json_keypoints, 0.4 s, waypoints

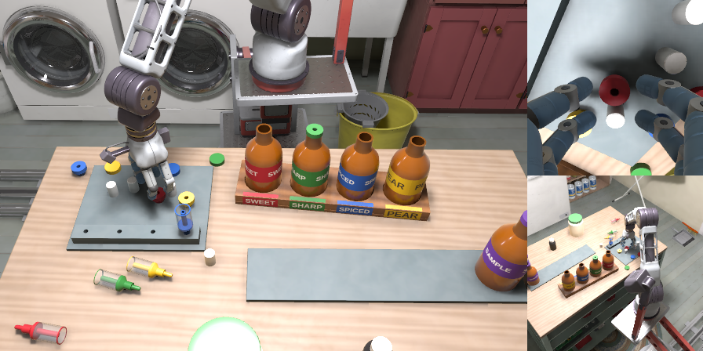R 733 -322 67, 0 0 -100, -87 -49 0, 38, tips 18 -27 146, 18 27 146, -18 27 146, -18 -27 146. Base. Camera 1468 -141 862, -68 6 -73, 8 100 1
{"arm": {"points": [732.9, -321.6, 187.5, 758.4, -307.7, 67.5, 707.9, -336.3, 67.5], "thumb": [18.1, -27.1, 146.2], "index": [18.4, 27.0, 146.5], "middle": [-18.4, 26.8, 146.4], "ring": [-18.4, -26.8, 146.3]}, "base": [0.0, 0.0, 0.000]}

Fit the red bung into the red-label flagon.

{"arm": {"points": [733.8, -320.4, 159.3, 755.2, -308.8, 39.3, 712.7, -332.9, 39.3], "thumb": [18.1, -21.0, 146.2], "index": [18.4, 20.4, 146.5], "middle": [-18.4, 20.3, 146.3], "ring": [-18.4, -20.3, 146.3]}, "base": [0.0, 0.2, 0.000]}
